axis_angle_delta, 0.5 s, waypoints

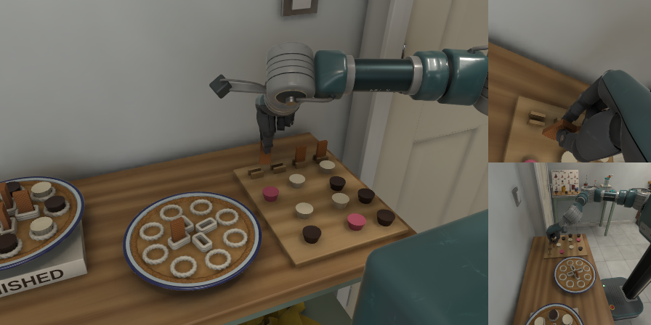R 612 -84 109, 6 -2 -100, 94 -33 6, 0, tips 15 36 124, 17 54 125, 7 44 68, -10 40 59, -21 40 54. Base. Camera 0 232 528, 76 -33 -56, -40 -92 0

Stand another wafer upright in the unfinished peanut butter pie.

position: -5.2 7.1 0.1; rotation: -0.01 0.00 -1.00 21.9; thumb: 0.1 1.0 -0.3; index: 0.2 -1.1 -0.4; middle: 0.0 0.0 -0.4; ring: -0.1 0.1 -0.3; little: 0.0 0.1 -0.3
base: 0.0 0.0 0.0
